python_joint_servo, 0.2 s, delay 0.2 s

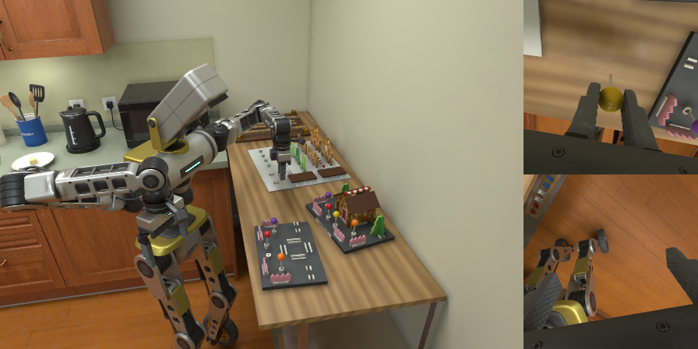R joints 8 121 17 122 -50 93 -144, 287 -319 302, 0 0 -100, 0 -100 0, 110. L joints 74 89 -62 137 -81 99 87, 276 321 164, -1 0 -100, 63 -78 -1, 23. Torso joints 470. Base. Camera 851 -803 914, -44 74 -51, 87 49 -3
right.servo_j([0.148, 2.114, 0.290, 2.137, -0.880, 1.619, -2.517])
right.gripper.move(0.110)
left.servo_j([1.298, 1.555, -1.085, 2.384, -1.411, 1.728, 1.521])
left.gripper.move(0.023)
torso.move(0.470)
base.move(0.000, 0.000, 0.000)

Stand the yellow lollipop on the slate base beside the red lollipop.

right.servo_j([0.148, 2.116, 0.292, 2.134, -0.876, 1.622, -2.519])
left.servo_j([1.397, 1.102, -1.148, 2.277, -1.445, 1.824, 1.841])
left.gripper.move(0.019)
torso.move(0.469)
